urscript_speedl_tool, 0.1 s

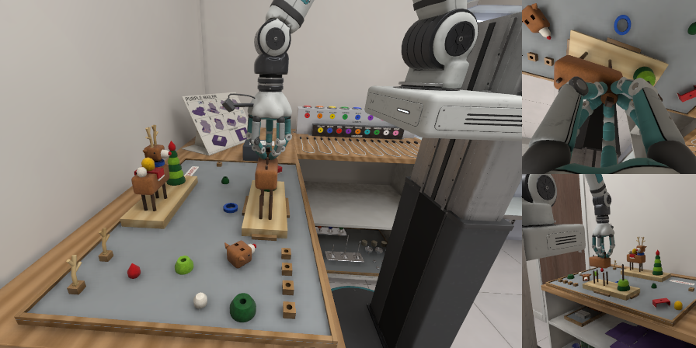R 23 188 592, 0 100 0, 64 0 77, 20, tips 0 -18 146, 17 -6 147, 11 15 146, -11 15 146, -17 -6 146. Base. Camera 1249, 1 39 92, 100 -3 0

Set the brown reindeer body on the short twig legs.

speedl(in_tool([-0.010, 0.011, 0.072, 0.04, 0.06, -0.09]), a=5)
rq_move(246)
set_thumb([0.000, 0.000, 0.000])
set_index([0.000, 0.000, 0.000])
set_middle([0.000, 0.000, 0.000])
set_ring([0.000, 0.000, 0.000])
set_little([0.000, 0.000, 0.000])
set_base([0.000, 0.000, 0.00])
